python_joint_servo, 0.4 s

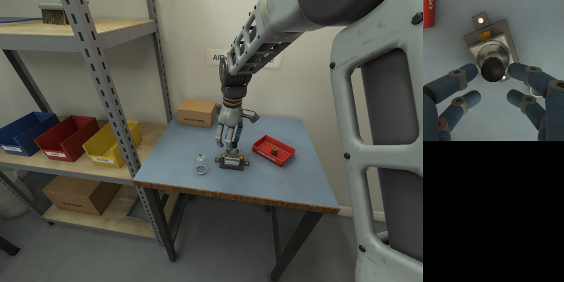R joints -23 32 94 1 53 -138, 851 228 95, 1 1 -100, -94 34 0, 34, tips 19 -25 146, 18 25 147, -18 24 147, -18 -24 147. Torso joints 320. Camera 325 204 505, 78 13 -61, 16 -99 0
arm.servo_j([-0.395, 0.560, 1.649, 0.009, 0.922, -2.405])
arm.gripper.move(0.034)
arm.move_thumb(0.019, -0.025, 0.146)
arm.move_index(0.018, 0.025, 0.147)
arm.move_middle(-0.018, 0.024, 0.147)
arm.move_ring(-0.018, -0.024, 0.147)
torso.move(0.320)

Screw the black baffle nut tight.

arm.servo_j([-0.404, 0.544, 1.676, 0.007, 0.916, -2.938])
arm.move_middle(-0.018, 0.025, 0.147)
